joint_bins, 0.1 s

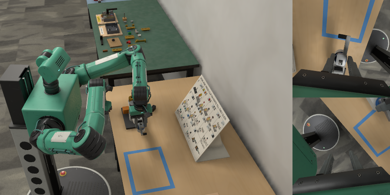R joints 127 36 -86 133 -51 87 25, 307 -98 244, 0 1 -100, 96 -30 0, 46. L joints 109 14 -93 100 108 -91 10, 499 -31 166, -1 3 -100, -97 -26 0, 36. Torso joints 493. Base. Camera 607 -1343 1325, -5 80 -60, 100 5 -1

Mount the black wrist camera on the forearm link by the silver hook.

128 128 128 128 128 128 128 106 130 128 131 126 131 125 125 84 128 128 128 128
